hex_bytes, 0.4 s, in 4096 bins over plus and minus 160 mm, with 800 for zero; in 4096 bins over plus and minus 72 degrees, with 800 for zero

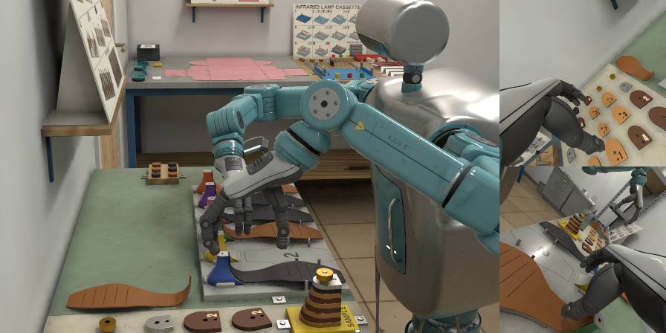R -10 538 1224, 4 98 -18, 12 -18 -98, 78, tips 15 0 124, 23 94 125, 6 94 125. L 4 395 833, 0 100 0, 99 0 13, 80, tips 15 1 124, 24 -94 125, 6 -94 125. Base. Camera 602, 1 32 95, 100 -2 0

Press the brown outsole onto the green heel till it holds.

78B7F392B7E77EF7F82EE8008008008008008008008008008008008008008008002A2800800800800800800800800800800800800
